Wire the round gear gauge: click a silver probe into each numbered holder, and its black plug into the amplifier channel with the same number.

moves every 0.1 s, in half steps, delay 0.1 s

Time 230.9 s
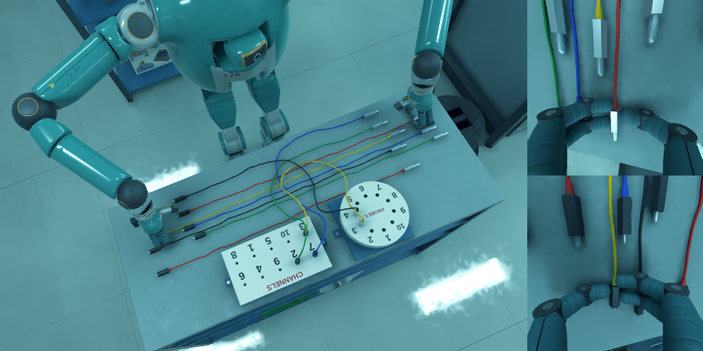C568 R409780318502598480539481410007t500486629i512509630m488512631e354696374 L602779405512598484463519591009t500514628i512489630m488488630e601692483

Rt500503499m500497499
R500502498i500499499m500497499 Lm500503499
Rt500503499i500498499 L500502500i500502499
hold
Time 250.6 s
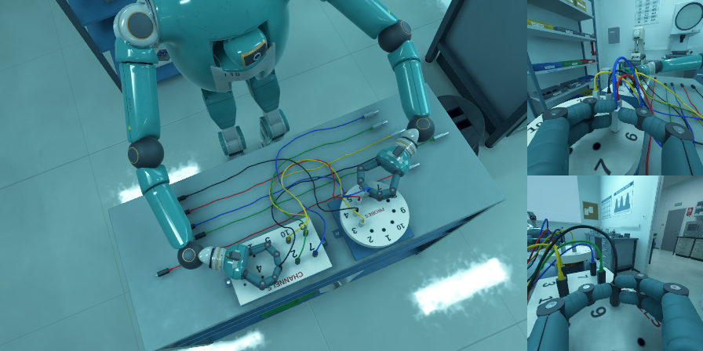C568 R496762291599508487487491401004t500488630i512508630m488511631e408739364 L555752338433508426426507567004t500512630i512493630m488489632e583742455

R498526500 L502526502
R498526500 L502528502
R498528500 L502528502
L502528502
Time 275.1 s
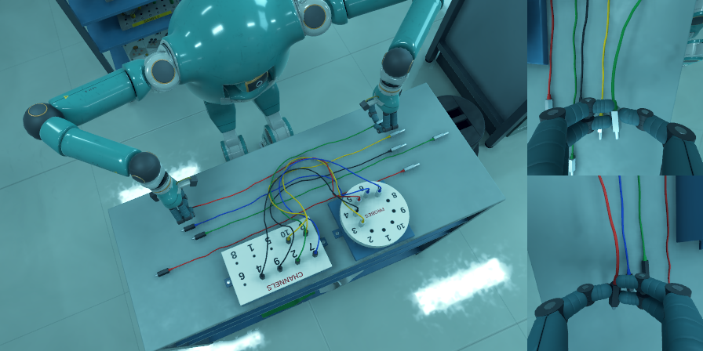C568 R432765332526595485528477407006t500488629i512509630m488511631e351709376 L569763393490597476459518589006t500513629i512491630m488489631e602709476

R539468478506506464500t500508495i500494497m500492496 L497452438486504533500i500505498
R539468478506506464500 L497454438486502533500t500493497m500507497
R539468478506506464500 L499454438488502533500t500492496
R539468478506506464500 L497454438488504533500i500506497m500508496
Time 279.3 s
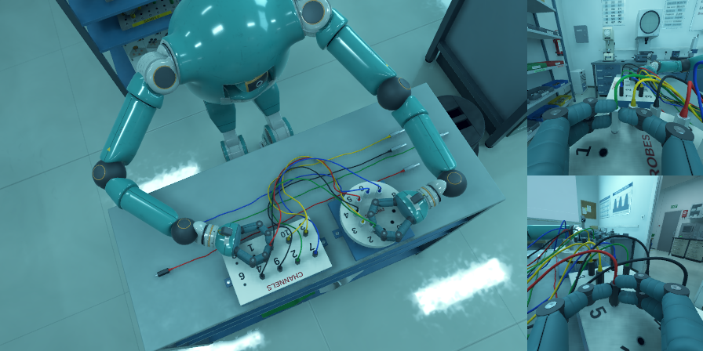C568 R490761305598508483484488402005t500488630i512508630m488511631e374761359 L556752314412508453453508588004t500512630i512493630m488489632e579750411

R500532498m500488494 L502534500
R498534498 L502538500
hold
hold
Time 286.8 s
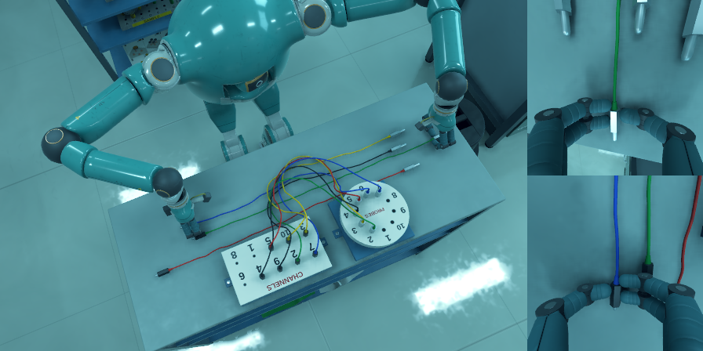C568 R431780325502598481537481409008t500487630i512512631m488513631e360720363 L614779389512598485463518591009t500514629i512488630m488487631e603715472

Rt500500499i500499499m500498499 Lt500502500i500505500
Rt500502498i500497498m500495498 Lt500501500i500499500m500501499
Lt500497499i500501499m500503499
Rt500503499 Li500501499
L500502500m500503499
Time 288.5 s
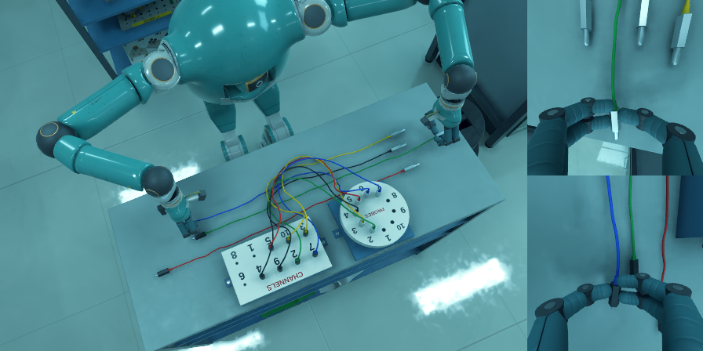C568 R432770324515597483532479408006t500487629i512510630m488511631e356715367 L612768386500598479461519590006t500513629i512491630m488489631e603714472

R522458467508504464500 L471446449486502535500t500495497i500504498
R524462463508504462500t500506497i500496498m500494497 L469448444486502535500t500494497i500504498m500506497
R524464463508504462500 L467448444486502535500i500504498
R524466465508504464500t500507496i500495498m500493497 L467450444486502535500t500493496i500505497m500507496
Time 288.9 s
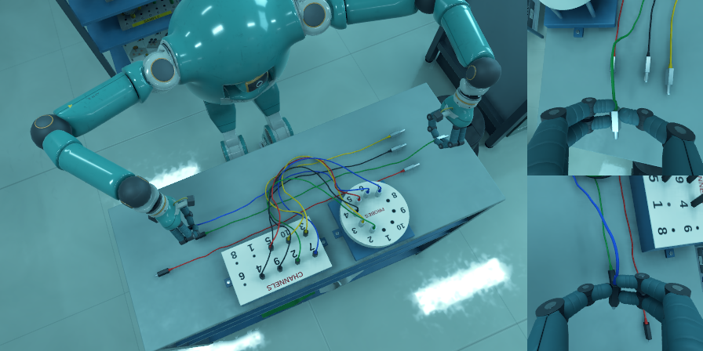C568 R437761317542590489524478405006t500488629i512509630m488511631e355714369 L606756375474591469457518589006t500513629i512492630m488489631e604718463

R524466465508504464500 L467450442486502535500
R524468465508504462500t500508495i500494497m500492496 L467452442486502535500t500492496i500506497m500508496
R526470463508504462500 L465454442484502535500t500492495
R528474461508504462500 L465458442484502535500
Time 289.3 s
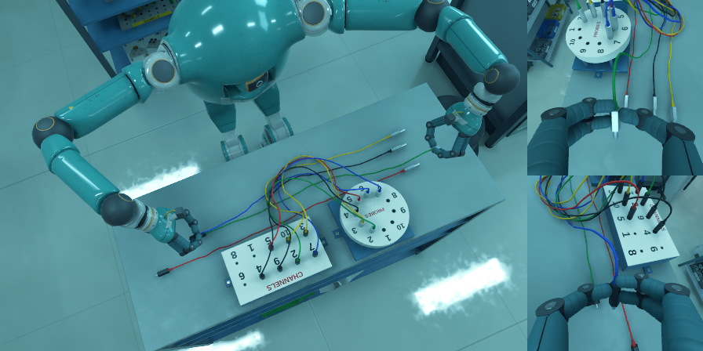C568 R443753309565576493515478403005t500488629i512508630m488511631e356717367 L598745362451577461455516588005t500513629i512492630m488489631e603723451

R530480458508504462500e513524481 L463466438486502535500t500490494i500507496m500509495e489516446
R532486458510504463500 L458476432486502535500
R534490456508504464500 L454488424486500535500
R536498452508504462500t500509495i500494497m500491496 L452500420486500535500t500489494i500508496m500511495
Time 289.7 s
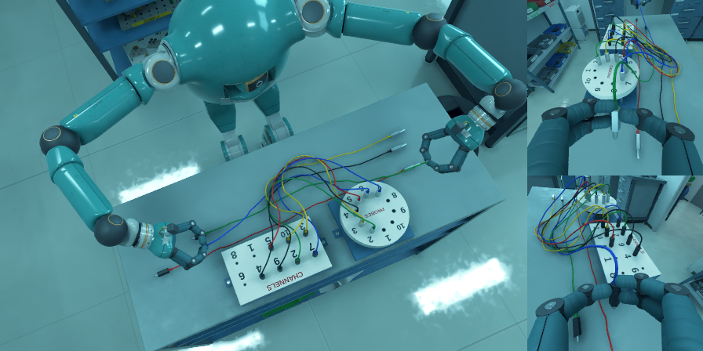C568 R451748300583555495506482402005t500488629i512508630m488511631e360724362 L589737348432557454452513587005t500512629i512493630m488489631e600728438

R538502450508504462500m500492496e533570472 L450506418484502535500
R539506450508504464500e543584472 L450508418484502535500t500488493i500508495m500511494
R539508450510504463500e555596473 L450506416486502535500
R540510452508506464500e561592477 L450508420486500535500
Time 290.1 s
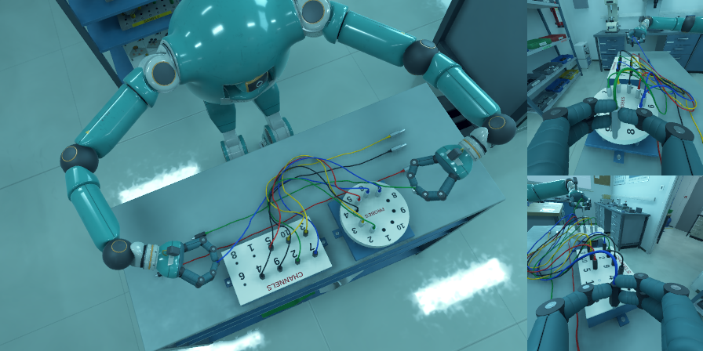C568 R460748289595530496499488401005t500488630i512508630m488511631e370742356 L578738330419531450451509587004t500512630i512493630m488489632e592736422

R546520462506504468500m500491496e565584483 L446518433487500529500
R551528473505504476500e563570487 L449530447491500520500
R543536486503502486500e546550496 L460536464495500512500
R532536496502502492500e528532499 L473538481496500506500
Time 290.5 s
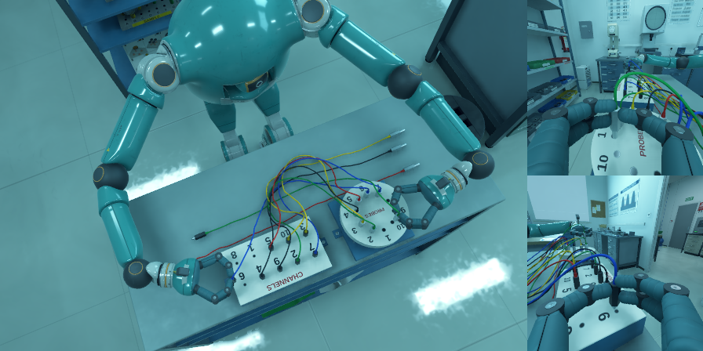C568 R470753282599509494495493400005t500488630i512508630m488511631e383757353 L566742316414511449450507586004t500512630i512493630m488489632e582742412

R516524501 L488526495
R504508500 L496508498
hold
L500500500
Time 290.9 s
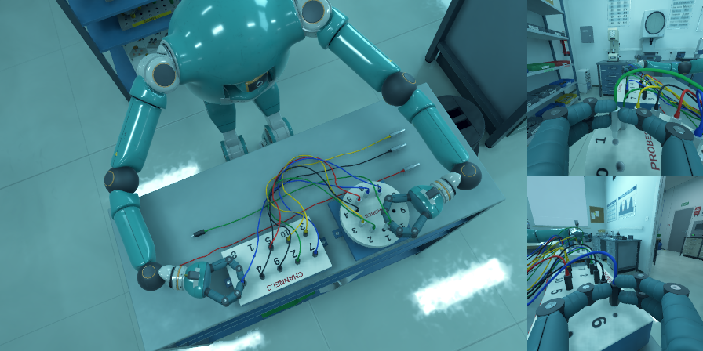C568 R473757281600507493494494400005t500488630i512508630m488511631e384759353 L564746315414509449450507586004t500512630i512493630m488489632e581745411

hold
hold
R500506500496500502500 L502506502500500502500
R500514500492500506500 L502512502
R502516500 L500514500500500502500
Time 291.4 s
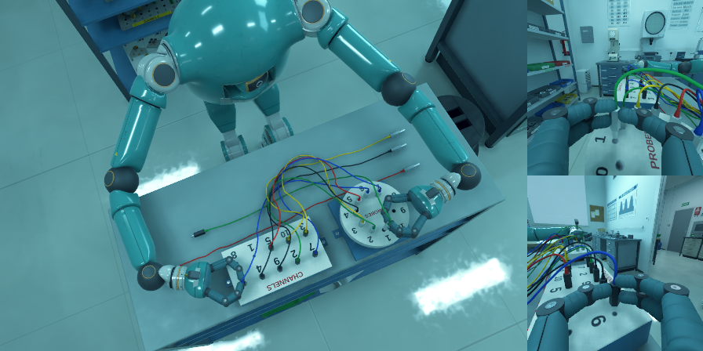C568 R473759281599509493494491401005t500488630i512508630m488511631e384759353 L564748315414509449450506586004t500512630i512493630m488489632e581745411

R500510500498500502500 L500510500
R500512500 L500512500
R500510500 L500514502
R500512500 L502516502
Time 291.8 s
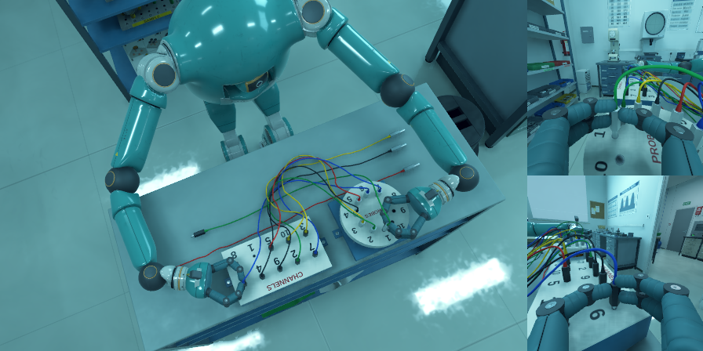C568 R473760281599510493494490401005t500488630i512508630m488511631e384760353 L564750315414508449450506586004t500512630i512493630m488489632e581747411

R498516500t500510494i500493496m500490495 L502516500
R498518500t500511493m500489494 L502520500
R500520500t500512492i500492495 L502520500
R500524500 L502522500
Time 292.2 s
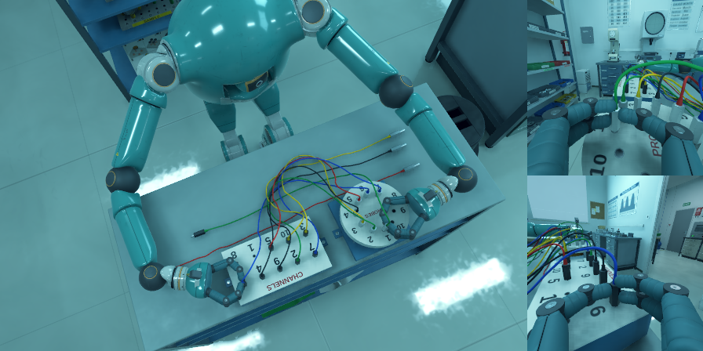C568 R473761282599509493494489401004t500488630i512508630m488511631e385760353 L564752315414507449450507586004t500512630i512493630m488488632e580747411

R500526498 L502526500
R500530498 L502530500
R500530498 L504534500
R500528498 L504530500
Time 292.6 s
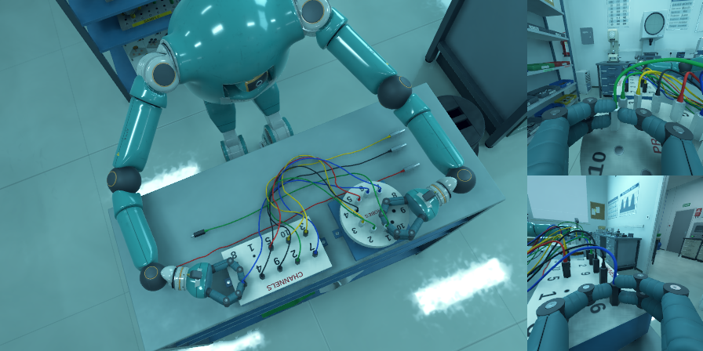C568 R473763282599509493494489401004t500488630i512507630m488511631e385761353 L564754315414507449450507586004t500511630i512493630m488488632e579748410

L504524500i500509495m500513493
R500520498 L504518500
R502512498 L502510500
R502506498 L502502498
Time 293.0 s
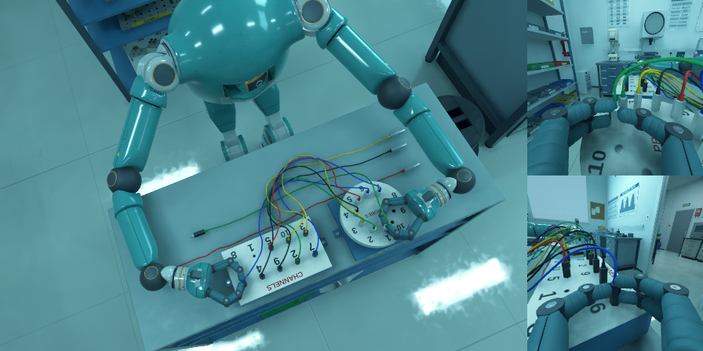C568 R473763282599509493494490401004t500488630i512507630m488511631e385761353 L564754315414508449450507586004t500511630i512493630m488488632e579748410

R502500500 L502498498
hold
R502500500 L500498500
Rt500509494i500495497m500491495
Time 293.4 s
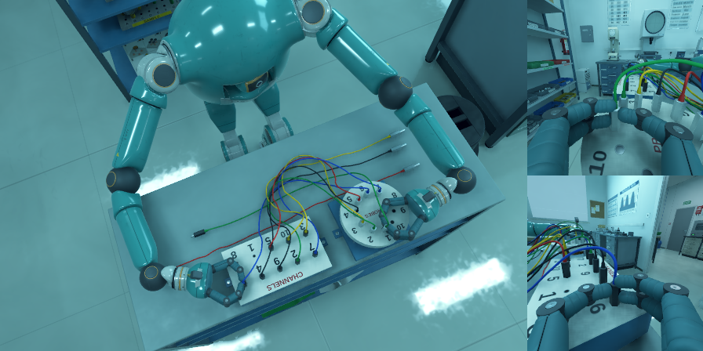C568 R473763282599510493494490401004t500488630i512507630m488511631e385761353 L564754315414508449450506586004t500512630i512493630m488488632e580748411

Rt500509495
Lt500488492
Rt500506496i500498499m500494497 Lt500492494i500505497m500509495
Rt500500498i500504500m500500498 Lt500499497i500497499m500502497
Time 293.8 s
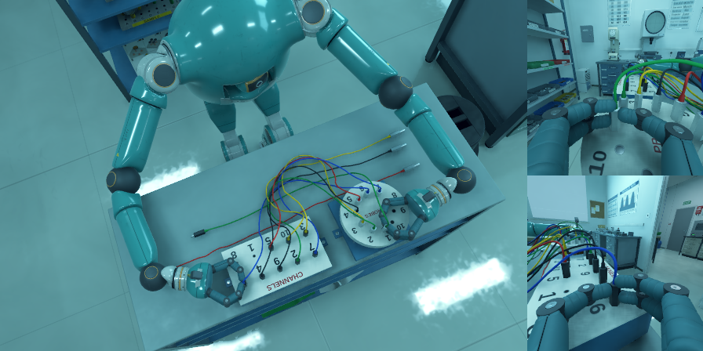C568 R473762281599510493494490401005t500488630i512508630m488511631e385761353 L564754315414508449450506586004t500512630i512493630m488488632e580748411

Rt500495499i500508500m500505499 Lt500505499i500491500m500496498
Rt500494500i500508501m500506500 Lt500506500i500491500m500495499
Ri500507501m500506500 Lt500506501i500492501m500494500
Ri500503500m500503500 Lt500503501i500497501m500497501
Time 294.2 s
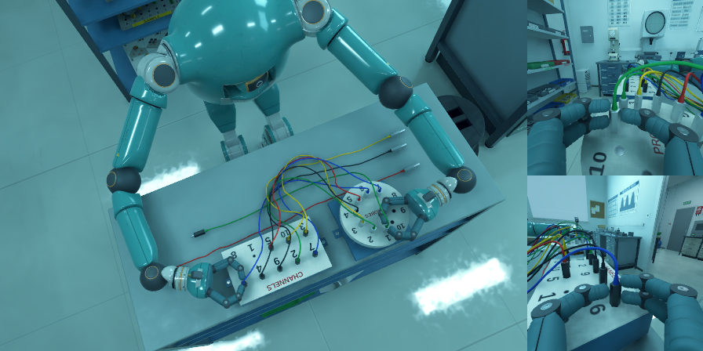C568 R473762282599510493494490401016t500483629i512516630m488516631e385761353 L564753315414508449450506586016t500517630i512484630m488484630e580748411

Ri500501500 Lt500501500m500499500
Rm500499500
Rt500501500
Rt500501500
hold
R500498500 L502498500
R494486500 L504486502
R488470501 L508472506
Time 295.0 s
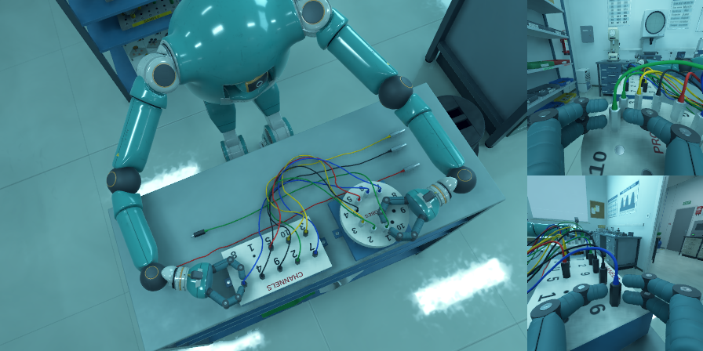C568 R473762282599510493494490401017t500482630i512517630m488516630e384760353 L564753315414508449450506586018t500518629i512483631m488483630e580747411

R472458505 L523460517
R456454508e460470506 L537454528500500498500
R457464516497498514500e454456506 L534462542505500488500
R467476524495496528500e458446504 L523474553513500475500
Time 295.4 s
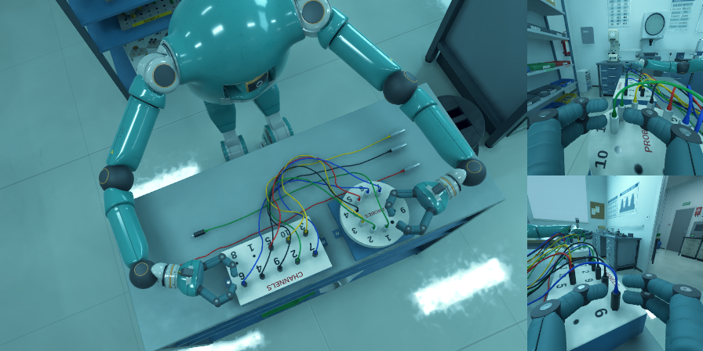C568 R466753283599511493494490401017t500482630i512517630m488516630e377754355 L570744319414510449450507586018t500518629i512483631m488483630e586744416

R475484529496494536500e464440504 L515486561516500469500
R478490531496494538500e468438504 L511490564516500467500
R482492531494494536500e474438503 L509492562516500465500
R482494531494494536500e478446507 L507494562518500465500
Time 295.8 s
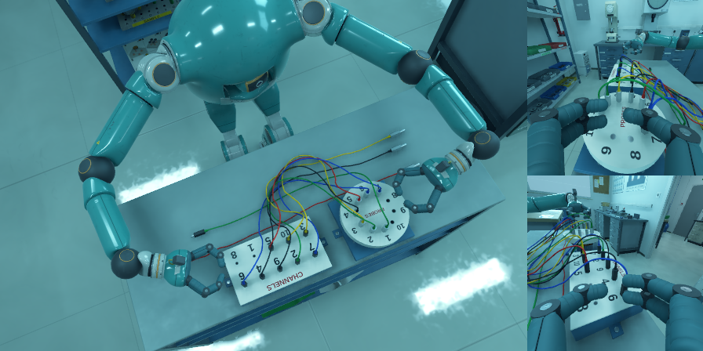C568 R460751289593537496501486401017t500482630i512517630m488516630e369741355 L573742333420536451451508587018t500518629i512483631m488483630e596737431

R482494531494496538500 L507492562518500465500
R482496533496496538500 L507494562516502467500
R482500531496494538500 L507498562516502467500
R484502531494494538500 L507504560516500467500
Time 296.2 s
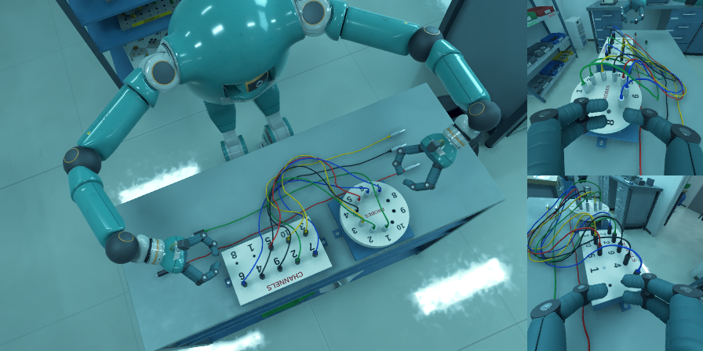C568 R456750296579561497509483402017t500482630i512517630m488516630e367730356 L575741346433561458453509588018t500518629i512483631m488483630e601728442

R482506533494494538500 L507512562518500465500
R482510535496494536500 L507522564518500465500
R482514533496494536500 L507530566518502467500
R482518535494494538500 L507532564516502467500
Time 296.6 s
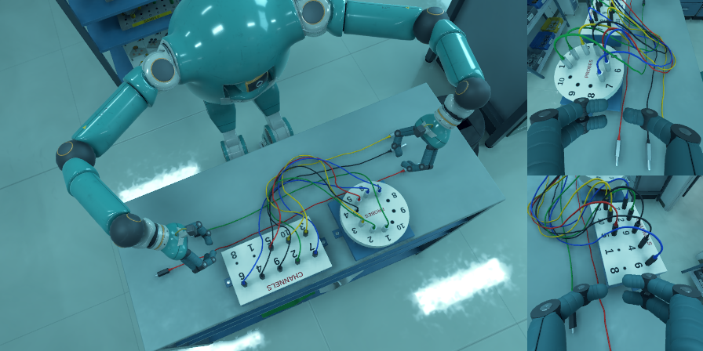C568 R451752303559581497518483403017t500482630i512517630m488516630e367724356 L577745360452581467455510589018t500518629i512483631m488483630e603722451

R482520535494496538500 L505534564516500467500
R482520533494496538500 L505536564518500465500
R484522533496494538500 L505534562518500465500
R484524533496494538500 L505534562518500467500
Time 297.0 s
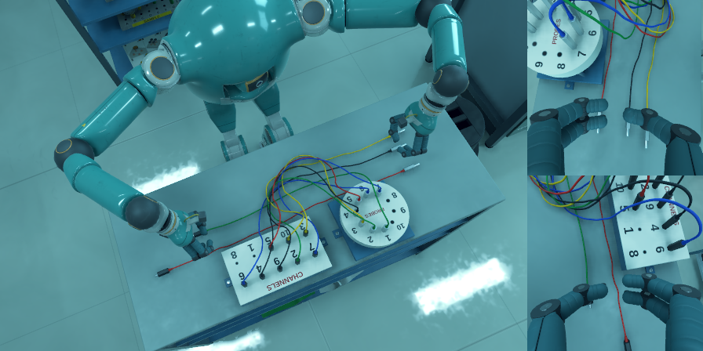C568 R446757311533594495526485405017t500482630i512517630m488516630e369722355 L579753375475594478458510590018t500518629i512483631m488483630e604717459

R484528533496496536500 L505540560516500467500
R486534531494496536500 L505546556516502469500
R485546527496496534500 L504552548515502473500
R489554523497496528500 L504552538511500477500
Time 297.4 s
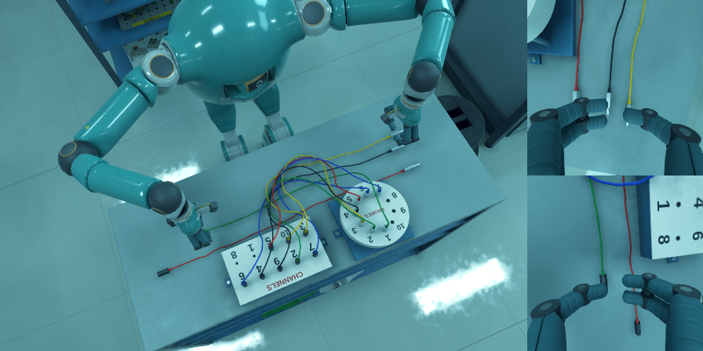C568 R442764317507599491533490406017t500482630i512517630m488516630e373722353 L580763388499600490460508591018t500518629i512483631m488483630e604716464

R493540514499498516500 L501534522507500486500
hold
hold
hold
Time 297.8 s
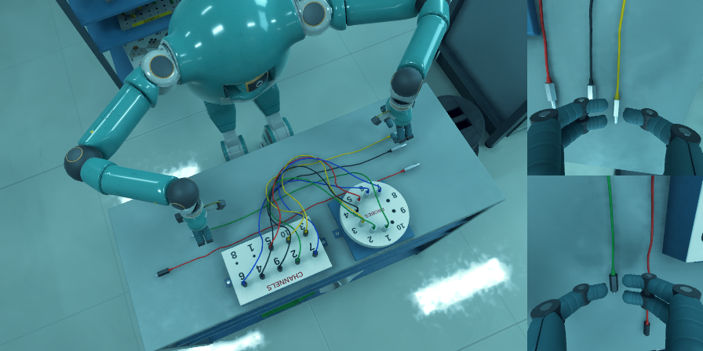C568 R440770320496599491535492407017t500482630i512517630m488516630e374724352 L581769392508600495461508592018t500518629i512483631m488483630e604717464

hold
hold
R496520498490500497500 L504520502490500497500
R490538497482500493500e465496522 L508540504484498493500
R490540499486500493500e471496520 L506540506486498493500
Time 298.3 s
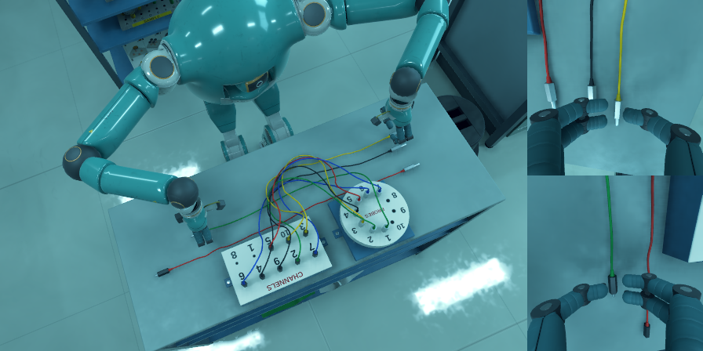C568 R440775319499599484535485408017t500482630i512517630m488516630e371724354 L582773392510599489461514591018t500518629i512483631m488483630e604716468

R496530498492500494500e479506513 L504532504490500497500
R498526498e488512507 L502526502
R500520500e496504502 L502520500
R502512500e498504500 L500512500
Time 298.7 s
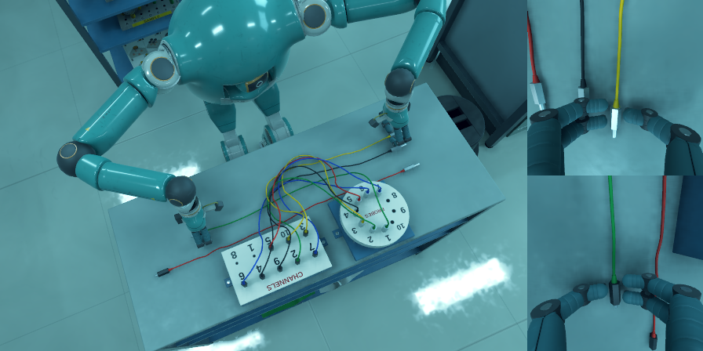C568 R439780319501598480535481408017t500483629i512517630m488516630e368725356 L582779392512598484461519590018t500518629i512483631m488483630e604716470

Re500500500
R500504500t500499501
Lt500501502
hold
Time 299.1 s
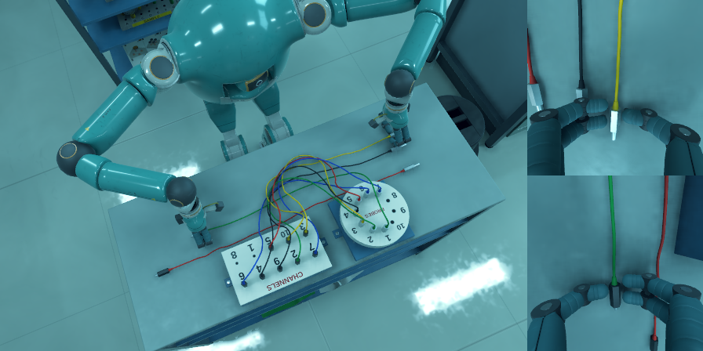C568 R439780319501598480535481408016t500484629i512517630m488516630e368725356 L582779392512598485461519590016t500516628i512483631m488483630e604715470

hold
Rt500504501i500495500m500495500 Lt500496501i500505499m500505500
R500502500 L500502498i500505500
Ri500495500m500495500 Li500505500m500505500
Rt500498500i500495500m500499500 L502500498t500502501i500505500m500500499
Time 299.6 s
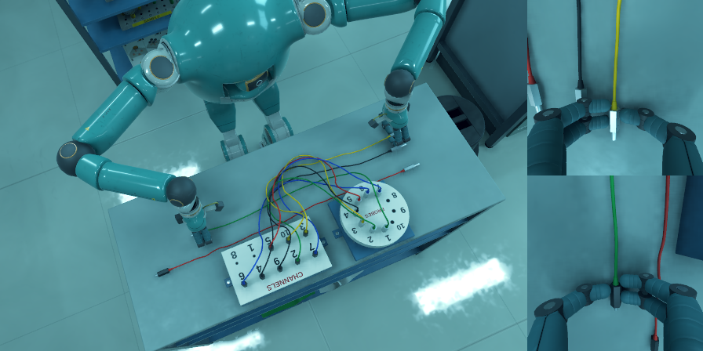C568 R439780319501598480535481408009t500487629i512512630m488513631e368725356 L582779392512598485461519590009t500513629i512488631m488487631e604715470

Ri500495500m500501500 Li500502500m500499500
Ri500495500 L500502500t500500499i500501499m500502499
Rt500499501i500495500 Lt500497499i500502498m500504499
Ri500495500
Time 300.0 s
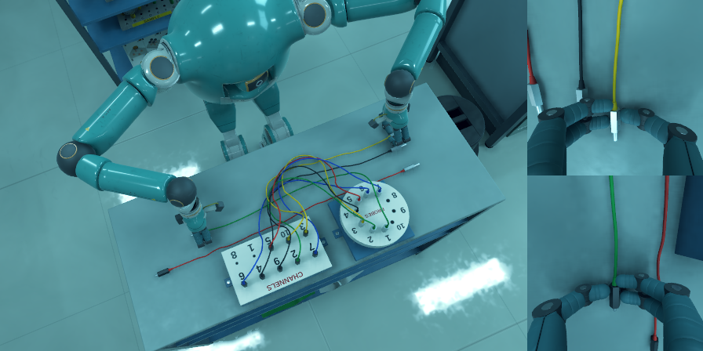C568 R439780319501598480535481408009t500485629i512508631m488514631e368725355 L582779392512598484461519590008t500514628i512490630m488487630e604715470

Ri500495500
Ri500494500
hold
Rt500502500i500498498m500498499
